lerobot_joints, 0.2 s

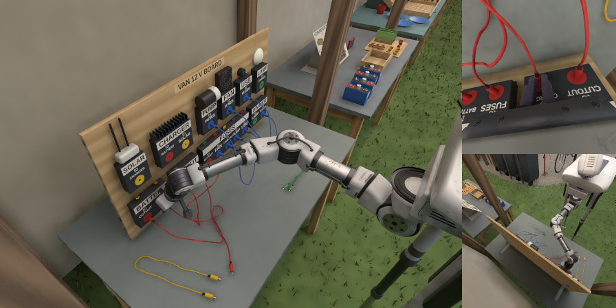R joints 8 96 -97 71 72 -73 67, 903 288 107, 48 0 -88, -1 100 -1, 11. Torso joints 665. Base. Camera 328 646 946, 45 -58 -68, -80 -60 -1
{"j1.pos": 7.8, "j2.pos": 96.0, "j3.pos": -97.4, "j4.pos": 70.9, "j5.pos": 71.7, "j6.pos": -72.8, "j7.pos": 67.1, "grip.pos": 10, "t1.pos": 665.2, "forward.pos": 0.0, "left.pos": 0.0, "turn_left.pos": 0.0}

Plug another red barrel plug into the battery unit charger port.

{"j1.pos": 7.0, "j2.pos": 95.5, "j3.pos": -97.4, "j4.pos": 68.6, "j5.pos": 71.1, "j6.pos": -71.8, "j7.pos": 65.8, "grip.pos": 0, "t1.pos": 665.2, "forward.pos": 0.1, "left.pos": 0.0, "turn_left.pos": 0.0}
